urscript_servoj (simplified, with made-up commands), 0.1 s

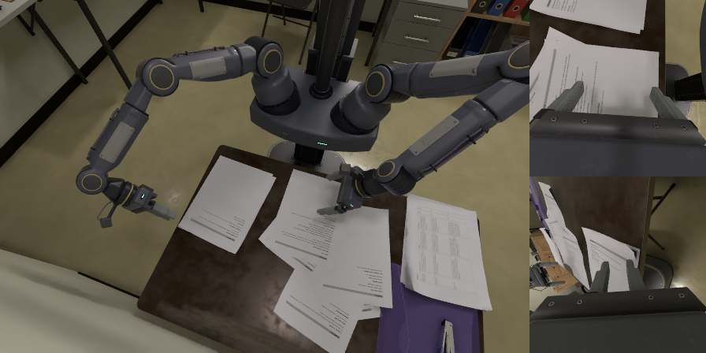R joints 31 65 16 41 7 88 -28, 594 -316 73, -5 71 -70, 5 -70 -71, 27. L joints 36 35 35 120 -6 33 -90, 386 113 91, 0 -59 -81, -100 1 0, 110. Torso joints 481. Base. Camera 778 60 834, -46 -17 -87, -32 95 -1
right: servoj([0.5496, 1.1301, 0.2811, 0.7206, 0.1263, 1.5326, -0.4834])
right: rq_move(192)
left: servoj([0.6198, 0.6074, 0.6190, 2.0884, -0.1040, 0.5674, -1.5770])
left: rq_move(0)
set_torso([0.481])
set_base([0.000, 0.000, 0.0000])

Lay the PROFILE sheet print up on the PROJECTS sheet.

right: servoj([0.5641, 0.9758, 0.2959, 1.0409, 0.1566, 1.3465, -0.4568])
right: rq_move(186)
left: servoj([0.6191, 0.6076, 0.6184, 2.0875, -0.1042, 0.5678, -1.5764])
set_base([0.000, 0.000, -0.0001])
